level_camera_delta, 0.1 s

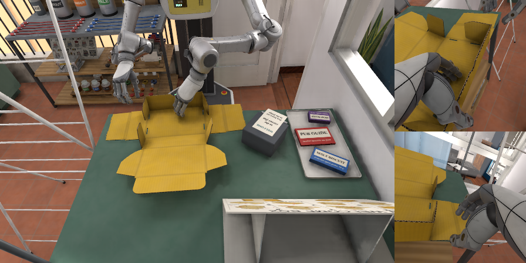R -311 617 755, 18 93 -33, -40 -24 -89, 41, tips 14 22 134, 25 80 135, 6 79 135, -11 80 131. L -95 657 751, -5 94 34, 64 -23 73, 86, tips 10 0 133, 25 -102 136, 6 -103 136, -11 -102 131. Base. Camera 690, -5 75 66, 100 7 0

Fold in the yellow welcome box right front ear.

R490503505493520494499t500501500i500499501r500499500 L506504499511509500506t500500501m498488501r500499500 B500500500
